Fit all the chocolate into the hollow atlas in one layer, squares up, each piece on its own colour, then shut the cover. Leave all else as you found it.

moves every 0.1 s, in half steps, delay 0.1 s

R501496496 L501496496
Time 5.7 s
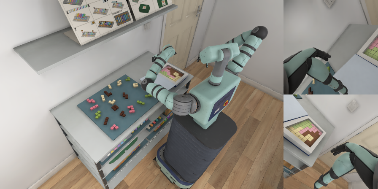C548 R639741564500600500435500576081t513490603i518589604m503590605e692641516 L540727542500600500565500424081t513510603i518411604m503410605e517716468

L499482496
L499456494
L494432485e482438501
L488414474e467412488
L477412456e457402468
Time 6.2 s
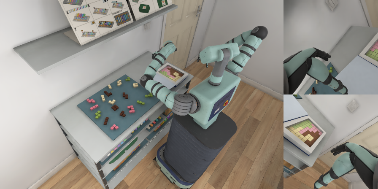C548 R639741564500600500435500576081t513490603i518589604m503590605e691641515 L538711538500600500565500424081t513510603i518411604m503410605e513703468

L468422436500498500500
L461442420
L456462411500498500500
L453476407500496500500e446460410
L451488405498496498500e451474405
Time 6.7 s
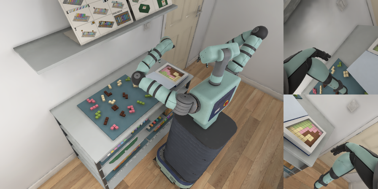C548 R639741564500600500435500576081t513490603i518589604m503590605e692641516 L527700519499600501567501425081t513510603i518411604m503410605e498686449

L451496405e459494406
L451498405498498500500e465506405
L451500405e472508400
L451498405498498500500e479512397
R500498498 L452498403498496500500e486516392
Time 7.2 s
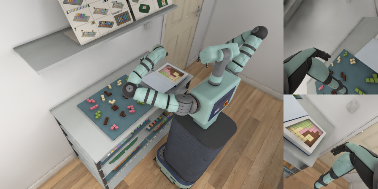C548 R639741564500600500435500576081t513490603i518589604m503590605e692641516 L512699490500600501568501427081t513510603i518411604m503410605e489687421

L451500405
L449500404498498500500
L449500404498496500500e515516387
Re498500500 L451498405e525516391
Re500500500 L451498405498498502500e532518392
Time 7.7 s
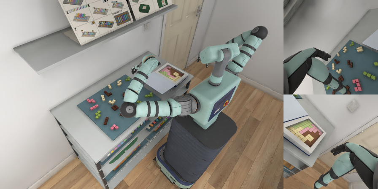C548 R639741563500600500435500576081t513490603i518589604m503590605e692641516 L499699467501600501570500428081t513510603i518411604m503410605e491691389

Re498500502 L451498405e536530405
L453500407498498502500e531552426
L453500409498496500500e525562449
L456500413498496500500
L463500429498496502500
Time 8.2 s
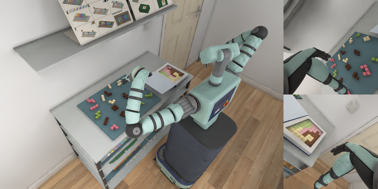C548 R639741563500600500435500576081t513490603i518589604m503590605e691641516 L486699443501600501571500430081t513510603i518411604m503410605e498705371

L473498447
L485498467
L494498485
hold
hold
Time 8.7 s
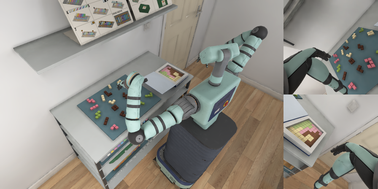C548 R639741563500600500435500576081t513490603i518589604m503590605e691641516 L482699435500600500572500430081t513510603i518411604m503410605e501708368

L502498498
hold
hold
L505494497
hold
hold
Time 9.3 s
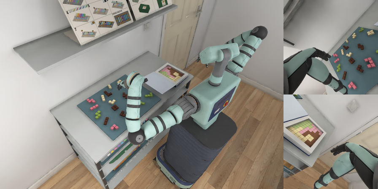C548 R639741563500600500435500576081t513490603i518589604m503590605e691641516 L482699435500600500572500431081t513510603i518411604m503410605e501708367

hold
B500504501
B498514505
B496528509
B494541512
B493550516
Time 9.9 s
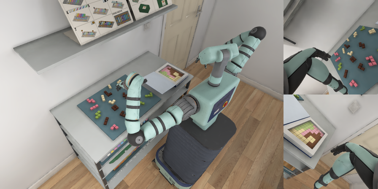C548 R629741557499600499433500574081t513490603i518589604m503590605e682641509 L476698425499600500574500432081t513510603i518411604m503410605e495709356

B492556518
B492559518
B492557518
B493551516
B494543514
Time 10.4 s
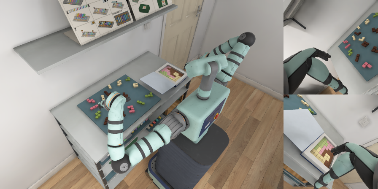C548 R601740533500600500429500570081t513490603i518589604m503590605e657641490 L457700392500600500578500437081t513510603i518411604m503410605e481708324

B496532510
B498518506
hold
hold
hold
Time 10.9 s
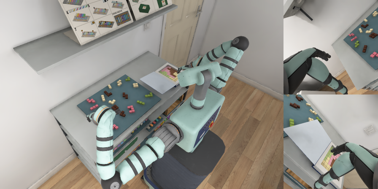C548 R591740524500600500427500568081t513490603i518589604m503590605e650642484 L450699379500600500579500439081t513510603i518411604m503410605e477707314

hold
hold
hold
hold
hold
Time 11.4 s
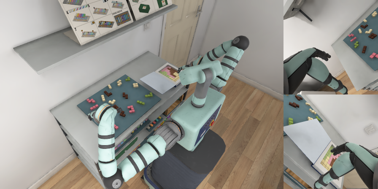C548 R591740525500600500427500568081t513490603i518589604m503590605e649641484 L450699379500600500579500439081t513510603i518411604m503410605e477708315

hold
hold
hold
R497494506504500503500
R487490518507502505500
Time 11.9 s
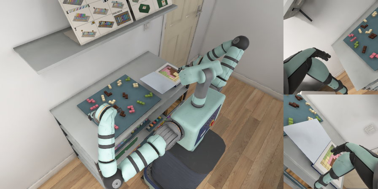C548 R592741526500600500427500568081t513490603i518589604m503590605e650642484 L451699380500600500579500439081t513510603i518411604m503410605e477708315

R478486535510504510500e531532523
R471484550514504513500e545554534
R464482559516506513500e545570544
R454482559516508511500e539586557
R440482553511506508500e527600567
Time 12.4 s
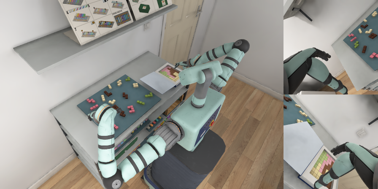C548 R583737538491599512431485570081t513490603i518589604m503590605e660657495 L451699380500600500579500439081t513510603i518411604m503410605e477708315

R428488541505500505500e508610574
R413492522500492498500e480616580
R396488503495484495500e450610581
R381476484490478496500e422602576
R372462464489472496500
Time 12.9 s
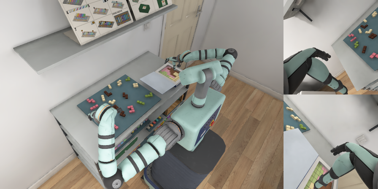C548 R555733545490599509424486564081t513490603i518589604m503590605e651687516 L451699380500600500579500439081t513510603i518411604m503410605e477708315

R374456444491466494500
R380450429493460495500e376546540
R396448422495458493500e376532526
R412448418497458491500e386518513
R432454424499462494500e402506504
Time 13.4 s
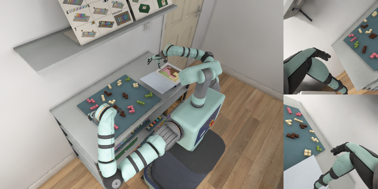C548 R524720526497600499405497532081t513490603i518589604m503590605e618699527 L451699380500600500579500439081t513510603i518411604m503410605e477708314

R452464437501468494500e423500499
R471474457503478496500e448500497
R488484478500488500500e472500497
R499492492e490500498
R504496499500500500500
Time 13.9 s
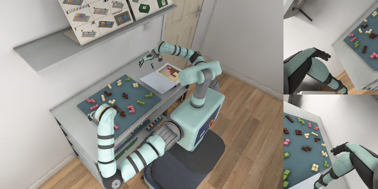C548 R515715516500600500401500514081t513490603i518589604m503590605e606698526 L451699380500600500579500439081t513510603i518411604m503410605e477708314

R504498501
hold
hold
hold
R504496501
hold
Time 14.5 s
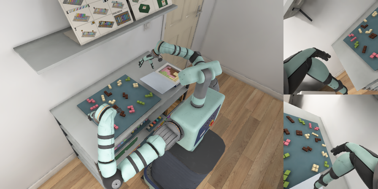C548 R516715516501600500401501515081t513490603i518589604m503590605e606698526 L451699380500600500579500439081t513510603i518411604m503410605e477708314

R504494499
R504496499
hold
hold
R502502500 L502502500e508492489
R502514500e502508502 L502514500e518488477
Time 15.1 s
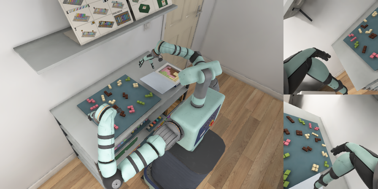C548 R516715516500600500401500515081t513490603i518589604m503590605e606698527 L451699380500600500579500439081t513510603i518411604m503410605e478707313

R502528500e503514507 L502526500e520496475
R502540500e503526509 L502538500e515508480
R500548502e502534511 L500548502e515522484
R500548502e500536510 L500548502500500500500e510530490
R502542500498500500500e500536510 L502542500e503534496
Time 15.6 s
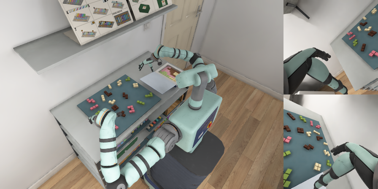C548 R515728516501600500401501515081t513490603i518589604m503590605e607706529 L450712380500600500579500439081t513510603i518411604m503410605e482712308

R504536499e498534510 L504534499e500532500
R504536499e498536510 L504534499500500498500e500534500
R502534500e496536510 L504534499e498534502
R502530500e496530510 L502530498e498532502
R502536500e496534510 L502536498e500536502
